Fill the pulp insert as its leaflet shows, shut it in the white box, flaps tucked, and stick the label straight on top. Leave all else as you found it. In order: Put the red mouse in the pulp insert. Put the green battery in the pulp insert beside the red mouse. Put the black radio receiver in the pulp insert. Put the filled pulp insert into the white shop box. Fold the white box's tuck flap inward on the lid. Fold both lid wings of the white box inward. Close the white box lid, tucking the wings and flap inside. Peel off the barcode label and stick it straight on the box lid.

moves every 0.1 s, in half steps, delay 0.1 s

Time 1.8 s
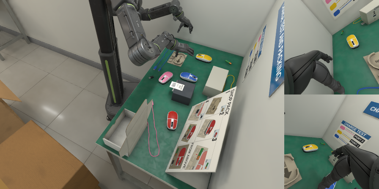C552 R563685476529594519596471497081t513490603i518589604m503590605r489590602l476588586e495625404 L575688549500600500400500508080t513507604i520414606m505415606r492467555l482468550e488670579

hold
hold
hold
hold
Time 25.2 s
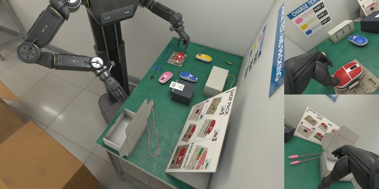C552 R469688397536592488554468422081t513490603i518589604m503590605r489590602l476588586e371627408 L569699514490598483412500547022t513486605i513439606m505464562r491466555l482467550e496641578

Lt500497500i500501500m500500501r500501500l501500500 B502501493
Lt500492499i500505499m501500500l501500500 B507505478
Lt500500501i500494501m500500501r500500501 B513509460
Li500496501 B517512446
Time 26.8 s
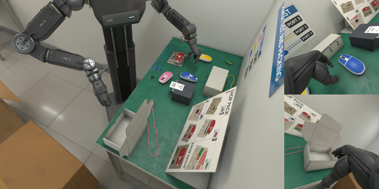C552 R453688388532592479532468411081t513490603i518589604m503590605r489590602l476588586e361627424 L580699476486598486427499569017t513481605i513441606m505464563r492466556l482467550e526641557

L602482543497436498500
L619484548497428498500
L628490552497426498500
L634496554497424498500
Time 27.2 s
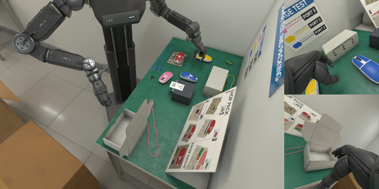C552 R453687388532592479532468411081t513490603i518589604m503590605r489590602l476588586e361627424 L593696480491598482412501547017t513481605i513441606m505464563r492466556l482467550e524646552

L636502555498426496500
L636506555498426496500
L636512555501426496500
L634518554501426496500
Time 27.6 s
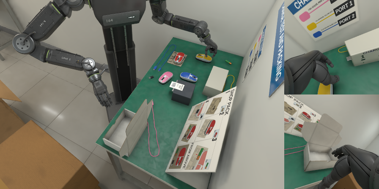C552 R453688388532592479532468411081t513490603i518589604m503590605r489590602l476588586e361627424 L614696488500598479400502509017t513481605i513441606m505464563r492466556l482467550e528655542

L632526553501426496500
L629532551501426496500e581522403
L626538548501424496500e589512399
L614540544501426496500e590500402
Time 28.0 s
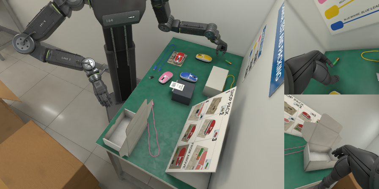C552 R453688388532592479532468411081t513490603i518589604m503590605r489590602l476588586e361627424 L635700496509598480404503471017t513481605i513441606m505464563r492466556l482467550e539660528

L583530532501444496500
L547516520
hold
hold
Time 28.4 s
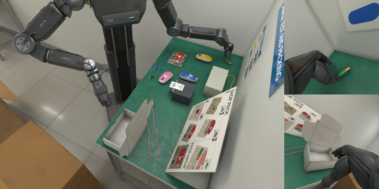C552 R454688388532592479532468411081t513490603i518589604m503590605r489590602l476588586e361627424 L650706502516597484418504442017t513481605i513441606m505464563r492466556l482467550e550660515

hold
hold
hold
hold
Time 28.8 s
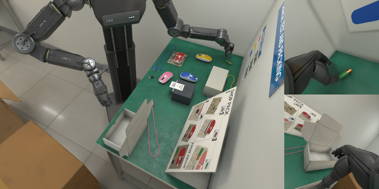C552 R453688388532592479532468411081t513490603i518589604m503590605r489590602l476588586e361627424 L651706502517597485420505440017t513481605i513441606m505464563r492466556l482467550e551660514

hold
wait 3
L508518489
L517538477
L519554471
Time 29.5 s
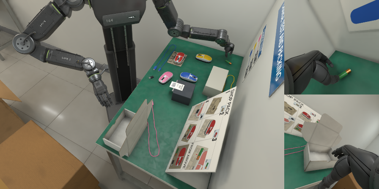C552 R453688388532592479532468411081t513490603i518589604m503590605r489590602l476588586e361627424 L651707502517597485420505440017t513481605i513441606m505464563r492466556l482467550e551660514

L516558475
L510554483
L506546492
L501532498
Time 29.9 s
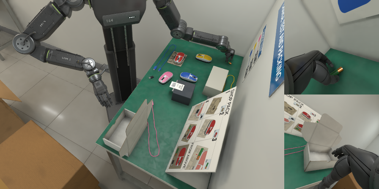C552 R454688388532592479532468411081t513490603i518589604m503590605r489590602l476588586e361627424 L654716498517597485420505440017t513481605i513441606m505464563r492466556l482467550e555659509

hold
L499506502
hold
hold
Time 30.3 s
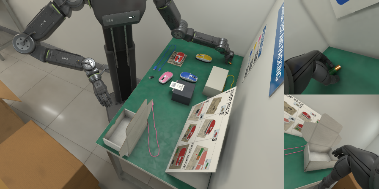C552 R453688388532592479532468411081t513490603i518589604m503590605r489590602l476588586e361627424 L654719497517597485420505440016t513481605i513441606m505464563r492466556l482467550e556659507

hold
L497500500t500494500i500506500
L497498500
Lt500493500i500506500
Lt499494500i500507500
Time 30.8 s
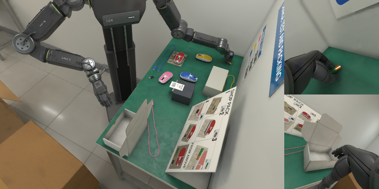C552 R453688388532592479532468411081t513490603i518589604m503590605r489590602l476588586e361627424 L654719497517597485420505440010t513477605i513446606m505464563r492466556l482467550e556659507

Lt499494500i500506500
Lt500494500i501507500
Lt501495498i501505498
Lt501491497i502510496m500500498r500500498l500500499
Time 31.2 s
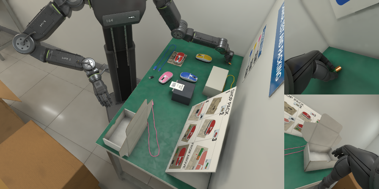C552 R453688388532592479532468411081t513490603i518589604m503590605r489590602l476588586e361627424 L654719497517597485420505440004t513473606i513450607m505464563r492466556l482467550e556659507

L499498502t501487495i502514494m500500497l500500498
Li502513495r500500497
L499492502m500500497l501500498
L498468503500502500500r500500498l501500498
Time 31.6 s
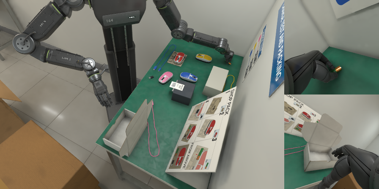C552 R453688388532592479532468411081t513490603i518589604m503590605r489590602l476588586e361627424 L654719497517597485420505440003t513472605i513451606m505464560r492466553l482467548e556659507

L498440503m500500497r500500498
L494412508500508497500r500500498l500500498
L490394513500514497500
L483380523499522494500m500500497r500500498l500500498
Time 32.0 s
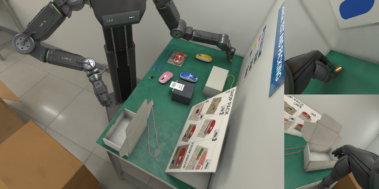C552 R453688388532592479532468411081t513490603i518589604m503590605r489590602l476588586e361627424 L654710498517597485419505442003t513472605i514451606m505463557r492466551l482467546e554659509

L481378526499528494500
L483406523498524496500
Lt502487496m500499498r500499498l500499499
hold
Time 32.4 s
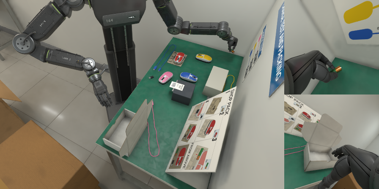C552 R453688388532592479532468411081t513490603i518589604m503590605r489590602l476588586e361627424 L651693501518597482412507453003t513472605i514451606m505463554r492466549l482467544e551659519

hold
L499496502
hold
hold
B499494500
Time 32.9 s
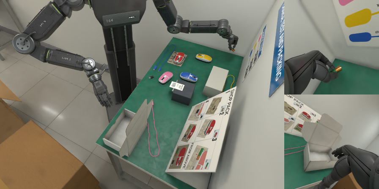C552 R453688388532592479532468411081t513490603i518589604m503590605r489590602l476588586e361627424 L651691501517597481411507454003t513472605i514451606m505462553r492466548l482466544e550658521

B497483500
B496471500
B494461500
B493451500
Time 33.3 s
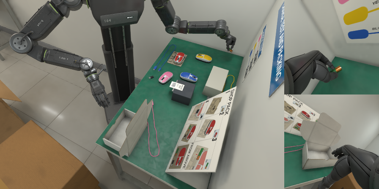C552 R448687387531592479532468411081t513490603i518589604m503590605r489590602l476588586e355627424 L646692501517597481411507454003t513472605i514451606m505462553r492466548l482466544e544658520

B492443501
B491438501
B490436501
B490436500
